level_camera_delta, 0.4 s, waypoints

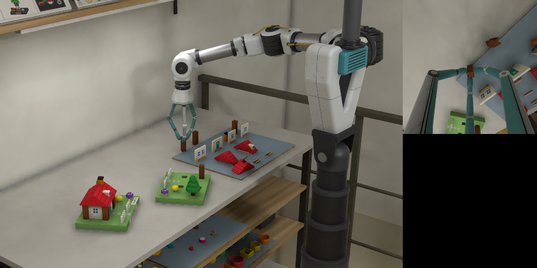R -70 936 2305, 0 100 0, 93 0 -37, 18, tips 0 -15 200, 14 8 200, -14 8 200. Base. Camera 1001, 0 37 93, 100 0 0

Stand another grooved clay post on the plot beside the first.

R501478470500500500485t500503499i496498498m506496497 B500500500
